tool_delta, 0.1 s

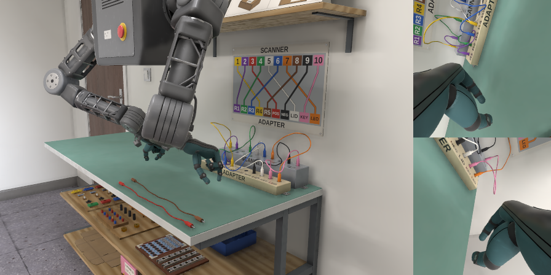R 20 345 1038, 29 81 -50, 92 -10 37, 12, tips 15 28 124, 15 66 125, 6 43 74, -10 40 66. L -216 355 1329, -30 82 49, -89 -5 -46, 12, tips 15 -28 125, 15 -66 125, 6 -43 74, -10 -40 66. Base. Camera 444, 0 20 98, 100 0 0

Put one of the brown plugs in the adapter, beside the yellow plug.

R478461525498480489499t500500500i500500500m500500500r500500500 L507536508499479495499t500500500i500500500m500500499r500500500 B500500500
